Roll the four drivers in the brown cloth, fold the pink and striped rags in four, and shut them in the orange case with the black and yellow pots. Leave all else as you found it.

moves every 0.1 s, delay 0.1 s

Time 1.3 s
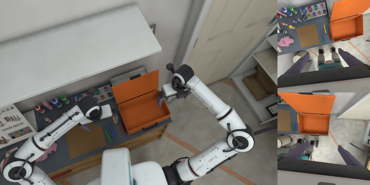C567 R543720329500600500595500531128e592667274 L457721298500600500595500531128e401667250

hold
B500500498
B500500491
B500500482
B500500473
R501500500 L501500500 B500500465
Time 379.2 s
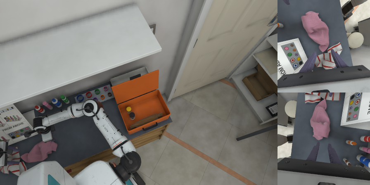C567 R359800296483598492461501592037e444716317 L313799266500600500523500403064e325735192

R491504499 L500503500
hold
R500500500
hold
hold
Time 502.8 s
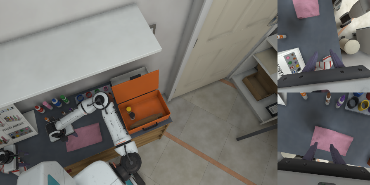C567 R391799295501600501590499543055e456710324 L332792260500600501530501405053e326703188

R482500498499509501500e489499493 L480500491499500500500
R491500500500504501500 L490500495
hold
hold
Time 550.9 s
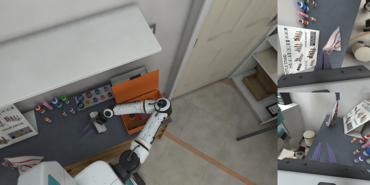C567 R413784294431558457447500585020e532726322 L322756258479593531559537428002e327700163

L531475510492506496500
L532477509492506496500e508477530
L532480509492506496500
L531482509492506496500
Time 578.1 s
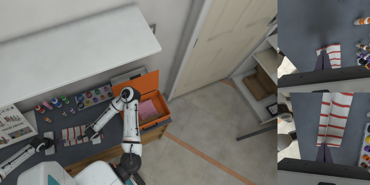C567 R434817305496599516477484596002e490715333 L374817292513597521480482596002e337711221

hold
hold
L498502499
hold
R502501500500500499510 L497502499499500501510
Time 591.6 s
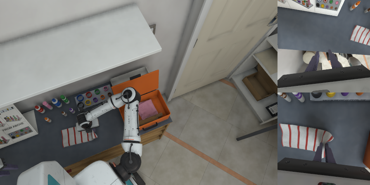C567 R421811310496600499596504526012e491718333 L326777246509600503579492561040e325704170

R486478495
R486476495500499501500
R485476495500499501500
R485475495500499502500
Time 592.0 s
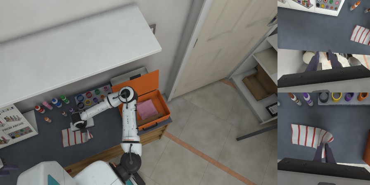C567 R415802307495600498596505528012e487714333 L326777246509600503579492561040e325704170

R486475495e493487498
R486475494500499502500e492485497
R486476493501499502500
R486475493501499502500
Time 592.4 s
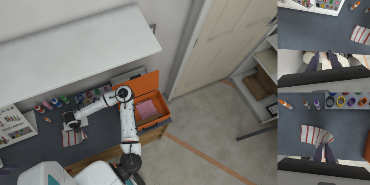C567 R409791305492600499595508529012e484709332 L326777246509600503579492561040e325704170

R486475492501499501500
R488475492502498501500
R492474493502498502500
R497474494501498502500
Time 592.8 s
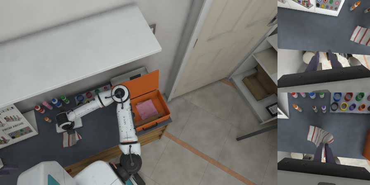C567 R404780301490599501594509531012e479703330 L325777246509600503579492561040e325704170

R501474495500499502500
R504473496500498502500
R508472496500498502500e514486497
R511474497500498502500
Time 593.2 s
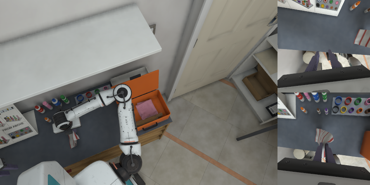C567 R405768299486599501593512534012e482699329 L326777246509600503579491561040e325704170

R512477498500498502500
R514480500499498503500
R516481501499499503500
R519482503499499503500
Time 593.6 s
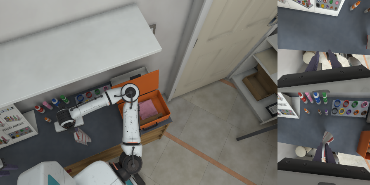C567 R410758299482598500592517536012e490695329 L325777246509600503579491561040e325704170

R522484504499498503500
R525486505498498503500
R526488505498499503500
R522491505499499502500
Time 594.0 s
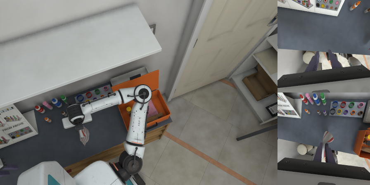C567 R420751301477597498590522538012e504697328 L326777246509600503579491561040e325704170

R516495504499499501500
R508498503
R502500501500500500500
R500500500
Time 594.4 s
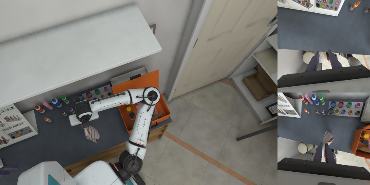C567 R426749303475597496589524538012e513699327 L326777246509600503579491561040e325704170

hold
hold
hold
hold
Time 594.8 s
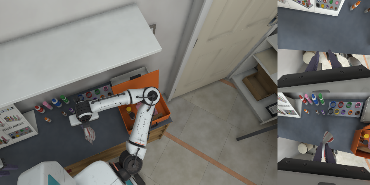C567 R426749303475597497589524538012e513699327 L326777246509600503579491561040e325704170

hold
hold
hold
hold
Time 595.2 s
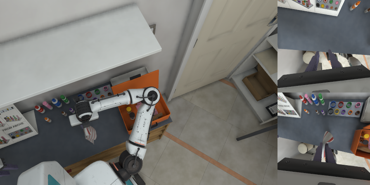C567 R426749303475597497589524538012e513699327 L326777246509600503579492561040e325704170

hold
hold
hold
hold
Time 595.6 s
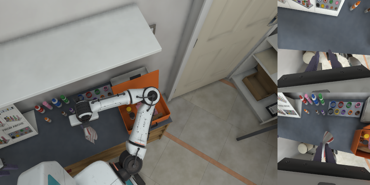C567 R426749303475597497589524538012e513699327 L326777246509600503579492561040e325704170

hold
hold
hold
hold
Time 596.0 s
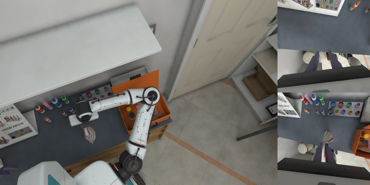C567 R426749303475597497589524538012e513699327 L326777246509600503579491561040e325704170

hold
hold
hold
hold
